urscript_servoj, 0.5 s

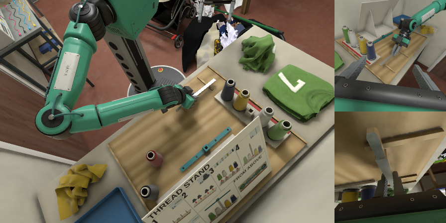R joints 77 69 -102 120 -89 34 155, 499 -218 42, 23 60 -76, -93 37 2, 13. L joints 33 30 -24 132 -103 72 -16, 472 40 253, 22 -88 -41, -98 -21 -7, 110. Torso joints 622. Camera 704 -587 769, -35 30 -89, 86 49 -17
servoj([1.3462, 1.2010, -1.7734, 2.0929, -1.5562, 0.5977, 2.7138]) # right
rq_move(224) # right
servoj([0.5778, 0.5249, -0.4224, 2.2967, -1.8013, 1.2583, -0.2721]) # left
rq_move(0) # left
set_torso([0.622])

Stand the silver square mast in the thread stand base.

servoj([1.5761, 1.1562, -1.6823, 2.0329, -1.3343, 1.0105, 2.5697]) # right
rq_move(255) # right
servoj([0.5759, 0.5251, -0.4228, 2.2956, -1.8018, 1.2571, -0.2745]) # left
set_torso([0.623])
